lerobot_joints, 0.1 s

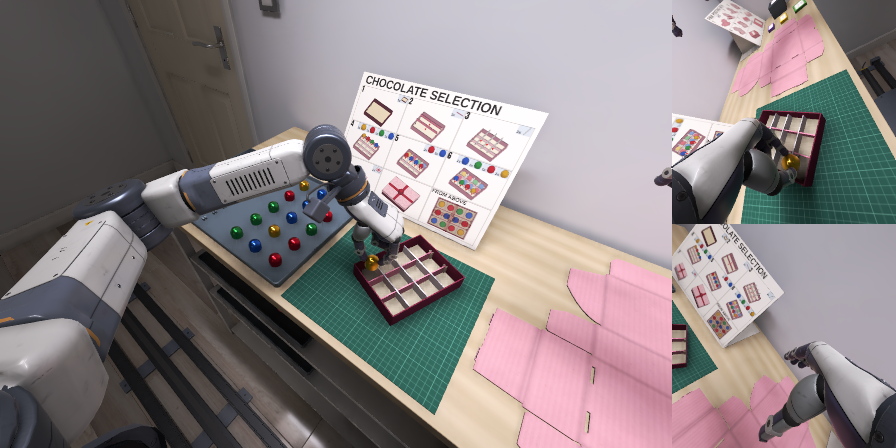R joints 112 72 -77 117 -95 91 -136, 476 -319 272, 0 0 -100, 100 0 0, 96, tips 15 -12 123, 21 106 124, 4 106 125, -13 107 122, -28 104 102. L joints 73 36 -68 107 94 -74 -25, 470 43 67, 0 6 -100, 2 100 6, 9, tips 15 -30 124, 16 -65 125, 7 -45 63, -10 -42 56, -22 -42 51. Torso joints 569. Base. Head 15 44. Camera 129 22 483, 69 19 -70, 26 -96 0
{"right_j1.pos": 112.0, "right_j2.pos": 72.4, "right_j3.pos": -76.8, "right_j4.pos": 117.4, "right_j5.pos": -94.5, "right_j6.pos": 91.0, "right_j7.pos": -135.6, "right_grip.pos": 100, "right_thumb_x.pos": 15.0, "right_thumb_y.pos": -12.0, "right_thumb_z.pos": 123.1, "right_index_x.pos": 21.1, "right_index_y.pos": 105.6, "right_index_z.pos": 124.2, "right_middle_x.pos": 4.0, "right_middle_y.pos": 106.3, "right_middle_z.pos": 125.3, "right_ring_x.pos": -12.5, "right_ring_y.pos": 106.7, "right_ring_z.pos": 121.6, "right_little_x.pos": -28.1, "right_little_y.pos": 104.4, "right_little_z.pos": 102.2, "left_j1.pos": 72.8, "left_j2.pos": 36.3, "left_j3.pos": -68.2, "left_j4.pos": 106.6, "left_j5.pos": 93.6, "left_j6.pos": -74.1, "left_j7.pos": -25.0, "left_grip.pos": 10, "left_thumb_x.pos": 15.2, "left_thumb_y.pos": -30.2, "left_thumb_z.pos": 124.3, "left_index_x.pos": 15.6, "left_index_y.pos": -64.7, "left_index_z.pos": 125.2, "left_middle_x.pos": 6.9, "left_middle_y.pos": -44.5, "left_middle_z.pos": 62.8, "left_ring_x.pos": -9.7, "left_ring_y.pos": -42.2, "left_ring_z.pos": 56.2, "left_little_x.pos": -22.0, "left_little_y.pos": -41.8, "left_little_z.pos": 51.1, "t1.pos": 569.5, "forward.pos": 0.0, "left.pos": 0.0, "turn_left.pos": 0.0, "pan.pos": 15.4, "tilt.pos": 44.3}

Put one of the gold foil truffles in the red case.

{"right_j1.pos": 112.0, "right_j2.pos": 72.4, "right_j3.pos": -76.8, "right_j4.pos": 117.4, "right_j5.pos": -94.5, "right_j6.pos": 91.0, "right_j7.pos": -135.6, "right_grip.pos": 100, "right_thumb_x.pos": 14.9, "right_thumb_y.pos": -12.0, "right_thumb_z.pos": 123.1, "right_index_x.pos": 21.1, "right_index_y.pos": 105.6, "right_index_z.pos": 124.2, "right_middle_x.pos": 3.9, "right_middle_y.pos": 106.3, "right_middle_z.pos": 125.3, "right_ring_x.pos": -12.6, "right_ring_y.pos": 106.7, "right_ring_z.pos": 121.6, "right_little_x.pos": -28.1, "right_little_y.pos": 104.4, "right_little_z.pos": 102.2, "left_j1.pos": 72.5, "left_j2.pos": 36.2, "left_j3.pos": -68.4, "left_j4.pos": 106.5, "left_j5.pos": 93.3, "left_j6.pos": -73.9, "left_j7.pos": -25.1, "left_grip.pos": 0, "left_thumb_x.pos": 16.5, "left_thumb_y.pos": -42.2, "left_thumb_z.pos": 120.8, "left_index_x.pos": 17.0, "left_index_y.pos": -52.9, "left_index_z.pos": 121.7, "left_middle_x.pos": 6.9, "left_middle_y.pos": -44.6, "left_middle_z.pos": 62.8, "left_ring_x.pos": -9.8, "left_ring_y.pos": -42.4, "left_ring_z.pos": 56.0, "left_little_x.pos": -21.6, "left_little_y.pos": -41.8, "left_little_z.pos": 50.9, "t1.pos": 569.4, "forward.pos": 0.0, "left.pos": -0.1, "turn_left.pos": 0.0, "pan.pos": 15.4, "tilt.pos": 44.3}
